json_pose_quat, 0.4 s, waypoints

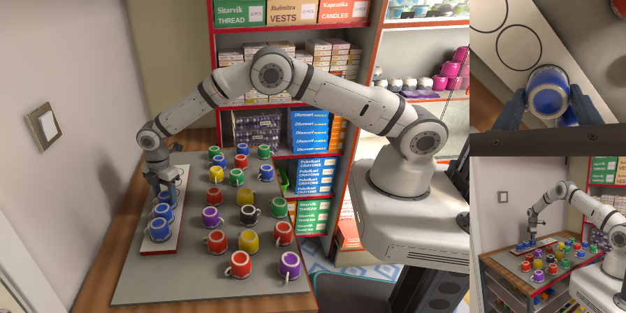R 750 84 869, 0 0 -100, -95 31 0, 55. Base. Camera 366 706 1441, 20 -83 -53, -98 -21 -4
{"arm": {"position": [0.750, 0.084, 0.869], "rotation": [0.001, 0.587, -0.810, -0.001], "gripper": 0.055}, "base": [0.000, 0.000, 0.000]}

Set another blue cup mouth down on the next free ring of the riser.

{"arm": {"position": [0.749, 0.084, 0.868], "gripper": 0.070}}
